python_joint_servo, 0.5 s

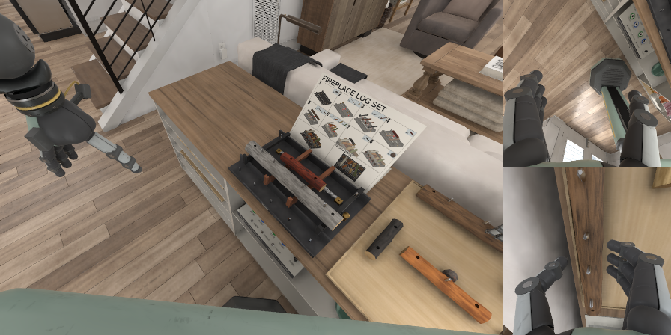R joints 88 71 -122 50 -56 17 -60, 446 -747 94, 8 -8 -99, -70 70 -12, 61, tips 0 -40 145, 23 38 146, 0 39 147, -23 39 147. L joints 160 62 -140 131 -84 31 -123, 376 342 383, 0 0 -100, 0 -100 0, 126, tips 0 76 145, 23 -74 147, 0 -74 147, -23 -74 147. Torso joints 749. Base. Camera 128 5 733, 60 5 -80, 8 -100 0
right.servo_j([1.538, 1.247, -2.125, 0.867, -0.985, 0.302, -1.041])
right.gripper.move(0.061)
right.move_thumb(0.000, -0.040, 0.145)
right.move_index(0.023, 0.038, 0.146)
right.move_middle(0.000, 0.039, 0.147)
right.move_ring(-0.023, 0.039, 0.147)
left.servo_j([2.801, 1.082, -2.450, 2.292, -1.468, 0.538, -2.143])
left.gripper.move(0.126)
left.move_thumb(0.000, 0.076, 0.145)
left.move_index(0.023, -0.074, 0.147)
left.move_middle(0.000, -0.074, 0.147)
left.move_ring(-0.023, -0.074, 0.147)
torso.move(0.749)
base.move(0.000, 0.000, 0.000)

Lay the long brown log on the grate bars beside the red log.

right.servo_j([1.411, 1.195, -2.112, 0.808, -0.884, 0.348, -0.995])
right.gripper.move(0.062)
right.move_index(0.023, 0.039, 0.146)
